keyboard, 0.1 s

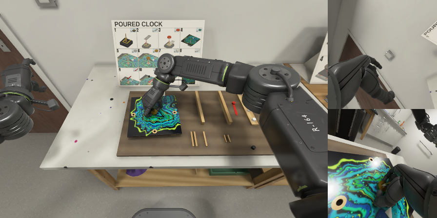R -40 456 357, 0 100 0, -73 0 -68, 14, tips 14 20 91, 14 57 92, 5 36 63, -8 34 55, -18 33 50. L -405 282 375, -28 57 77, 20 82 -54, 45, tips 13 0 102, 13 -79 103, 5 -37 62, -8 -34 55, -18 -33 51. Base. Head 0 50. Camera 497, 0 77 64, 100 0 0

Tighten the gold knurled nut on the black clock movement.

R> thumb 0 2 0 L> x1
